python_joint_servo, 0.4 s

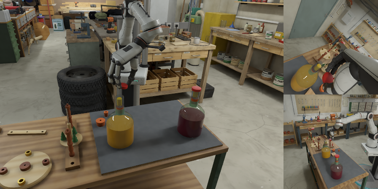R joints -22 27 76 -70 86 58, 724 103 310, 0 -15 -99, 64 -76 11, 39, tips 21 26 177, 34 85 179, 9 87 178, -14 61 79, -31 59 72. Torso joints 507. Base. Camera 1564 261 690, -89 -6 -46, -9 100 3
arm.servo_j([-0.385, 0.476, 1.331, -1.226, 1.492, 1.017])
arm.gripper.move(0.039)
arm.move_thumb(0.021, 0.026, 0.177)
arm.move_index(0.034, 0.085, 0.179)
arm.move_middle(0.009, 0.087, 0.178)
arm.move_ring(-0.014, 0.061, 0.079)
arm.move_little(-0.031, 0.059, 0.072)
torso.move(0.507)
base.move(0.000, 0.000, 0.000)

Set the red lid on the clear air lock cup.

arm.servo_j([-0.361, 0.676, 1.049, -1.249, 1.541, 0.930])
arm.gripper.move(0.024)
arm.move_thumb(0.022, 0.040, 0.175)
arm.move_index(0.032, 0.076, 0.176)
arm.move_middle(0.009, 0.083, 0.176)
